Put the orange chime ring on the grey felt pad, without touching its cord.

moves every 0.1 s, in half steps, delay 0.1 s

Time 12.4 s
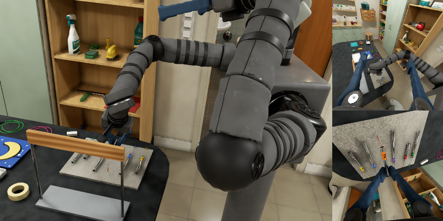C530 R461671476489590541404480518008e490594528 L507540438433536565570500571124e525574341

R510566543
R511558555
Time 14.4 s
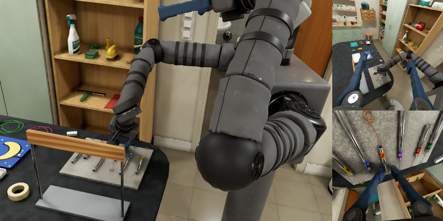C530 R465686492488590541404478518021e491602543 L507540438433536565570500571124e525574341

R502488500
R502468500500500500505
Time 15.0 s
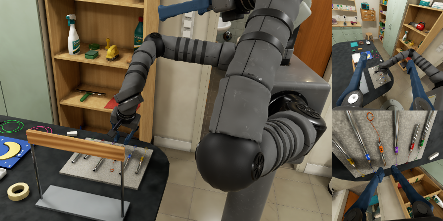C530 R465676492486593535404479518030e492597547 L507540438433536565570500571124e525574341

R518400502459492508500e538486606
R518420502463492506500
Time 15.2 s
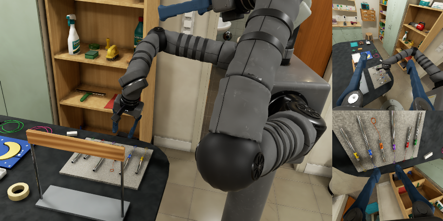C530 R467666492483596523404479518046e494593556 L507540438433536565570500571124e525574341

R512450501476494504500
R506476501
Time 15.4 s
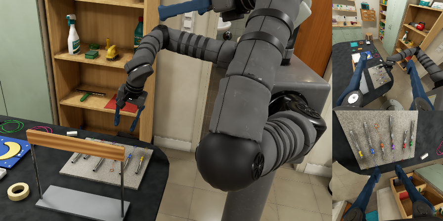C530 R468660492480597512404478518046e498593564 L507540438433536565570500571124e525574341

hold
R500498500498500500500
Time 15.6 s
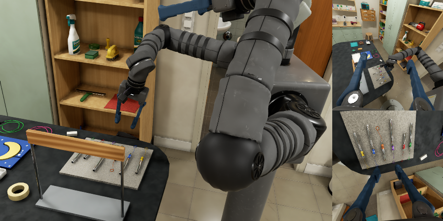C530 R469658492480598509404479518046e499593568 L507540438433536565570500571124e525574341

hold
hold
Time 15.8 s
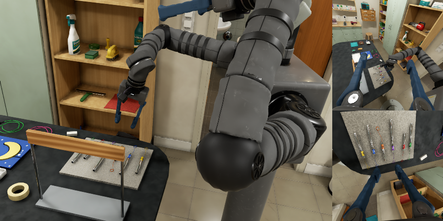C530 R469658492480598509404479518046e500593568 L507540438433536565570500571124e525574341

hold
hold
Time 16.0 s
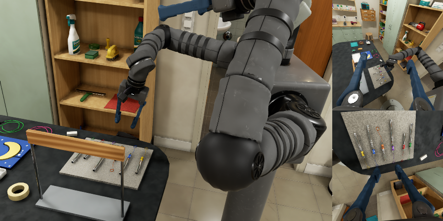C530 R469658492480598508404479518046e500593569 L507540438433536565570500571124e525574341

hold
hold
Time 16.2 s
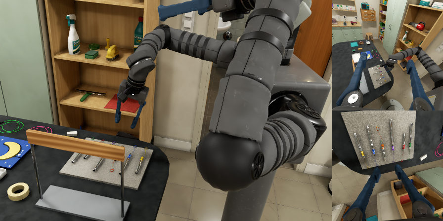C530 R469658492480598508404479518046e500593569 L507540438433536565570500571124e525574341

hold
hold
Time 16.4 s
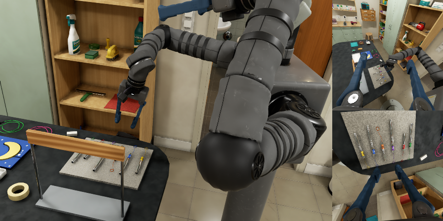C530 R469658492480598508404479518046e500593569 L507540438433536565570500571124e525574341

hold
hold
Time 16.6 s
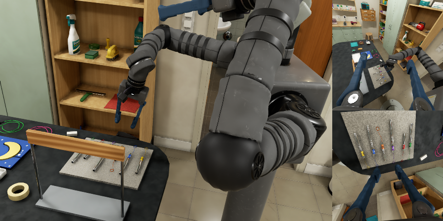C530 R469658492480598508404479518046e500593569 L507540438433536565570500571124e525574341

done
